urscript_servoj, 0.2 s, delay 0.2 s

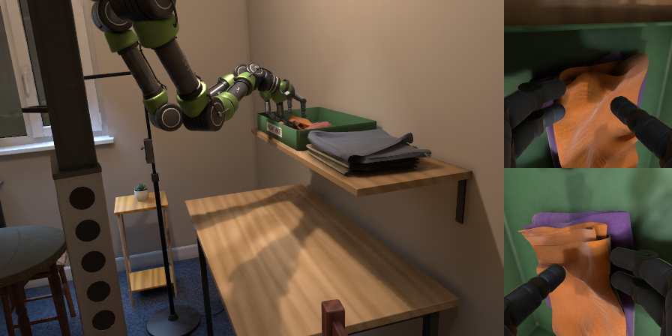R joints -38 28 82 -51 -63 -128, 678 83 417, 46 -9 -89, -87 16 -47, 38, tips 0 -28 146, 12 27 146, -12 27 146. L joints 6 16 101 24 -53 153, 705 229 415, 46 -9 -89, 84 -27 46, 38, tips 0 28 145, 12 -27 147, -12 -27 147. Torso joints 832. Base. Camera -155 -1267 670, 41 87 -27, 90 -44 -6
servoj([-0.6586, 0.4915, 1.4282, -0.8848, -1.1016, -2.2395]) # right
rq_move(177) # right
set_thumb([0.000, -0.028, 0.146]) # right
set_index([0.012, 0.027, 0.146]) # right
set_middle([-0.012, 0.027, 0.146]) # right
servoj([0.0989, 0.2745, 1.7572, 0.4274, -0.9196, 2.6721]) # left
rq_move(178) # left
set_thumb([0.000, 0.028, 0.145]) # left
set_index([0.012, -0.027, 0.147]) # left
set_middle([-0.012, -0.027, 0.147]) # left
set_torso([0.832])
set_base([0.000, 0.000, 0.0000])

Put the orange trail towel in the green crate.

servoj([-0.6573, 0.4907, 1.4412, -0.8684, -1.1134, -2.2507]) # right
set_index([0.012, 0.027, 0.147]) # right
set_middle([-0.012, 0.028, 0.146]) # right
servoj([0.0972, 0.2799, 1.7643, 0.4137, -0.9449, 2.6856]) # left
rq_move(177) # left
set_middle([-0.012, -0.028, 0.147]) # left
set_base([0.000, 0.000, -0.0002])
